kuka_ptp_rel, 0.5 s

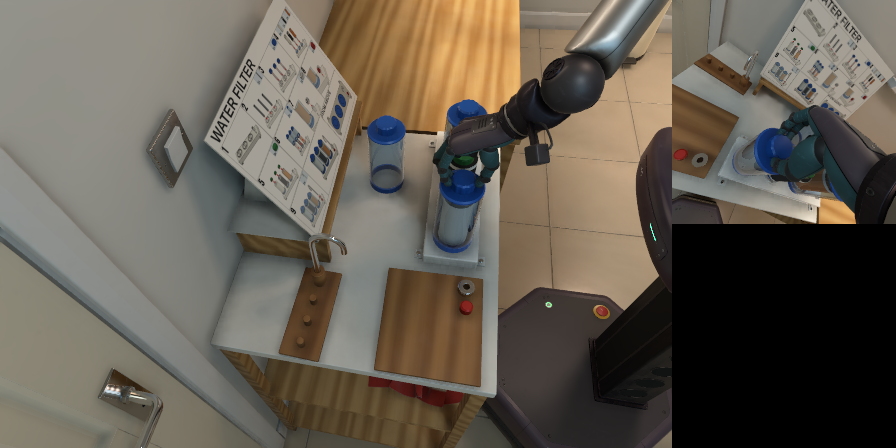R joints 69 46 80 137 71 -43 -88, 430 -4 223, -1 0 -100, 100 -10 -1, 35, tips 15 23 124, 24 72 125, 6 73 125, -10 41 59, -21 40 53. Torso joints 798. Base. Camera 484 546 868, 19 -54 -82, -98 -20 -9

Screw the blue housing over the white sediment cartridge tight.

PTP_REL {A1 -25.60, A2 2.38, A3 -9.71, A4 -14.04, A5 25.75, A6 -32.12, A7 42.96}
GRIP(20.0)
SET_ring({ring_x 0.1, ring_y 0.9, ring_z -1.1})
SET_little({little_x -0.5, little_y 1.2, little_z -1.6})
SET_torso({t1 1.3})
